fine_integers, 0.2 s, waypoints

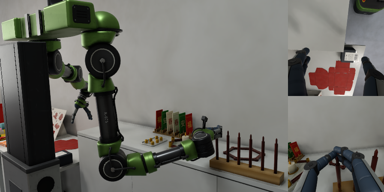R 583 -373 176, 100 0 1, 0 -100 0, 0, tips 0 -6 144, 12 3 146, -12 3 146. L 529 683 85, 0 0 -100, -100 0 0, 126, tips 0 75 145, 12 -74 147, -12 -74 147. Base. Camera -490 -996 509, 70 70 -14, 71 -71 -3
58284,-37277,17554,22103,29,22295,0,0,-578,14391,1151,278,14610,-1151,302,14573,52894,68283,8534,22197,-22190,-11,12610,0,7519,14542,1151,-7410,14652,-1152,-7410,14652,0,0,0

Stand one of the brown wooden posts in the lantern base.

58289,-37282,17547,22104,27,22296,1546,0,-1978,14491,1151,1878,14710,-1151,1802,14673,52912,68272,8530,22195,-22188,-11,12610,0,7519,14542,1151,-7410,14652,-1151,-7410,14652,0,0,0
